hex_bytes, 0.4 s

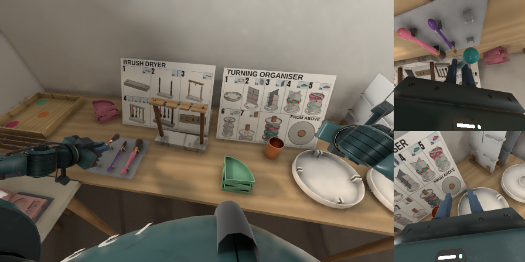R 405 363 342, 45 57 68, 83 2 -56, 37. L -341 483 391, 21 64 74, -82 -31 49, 12. Base. Head 10 46. Camera 575, 0 72 70, 100 0 0

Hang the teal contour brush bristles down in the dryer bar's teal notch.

800800800800800800AA17227777878787EBBC7FF5800800800800800
